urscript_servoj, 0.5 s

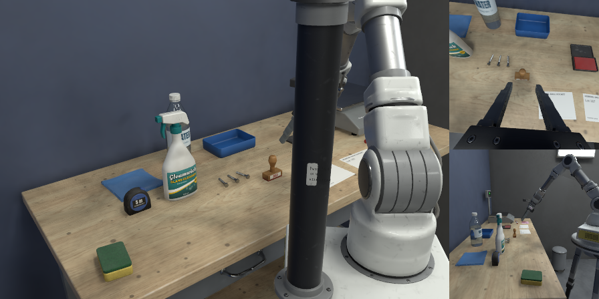R joints -8 34 2 108 61 21 89, 573 167 165, 38 39 -84, 71 -71 0, 50. Torso joints 420. Camera -586 169 654, 90 15 -42, 16 -99 -3
servoj([-0.1358, 0.5892, 0.0275, 1.8874, 1.0596, 0.3637, 1.5596])
rq_move(96)
set_torso([0.420])

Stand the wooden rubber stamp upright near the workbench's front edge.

servoj([-0.2796, 0.7742, -0.0465, 1.7244, 0.9948, 0.3166, 1.7503])
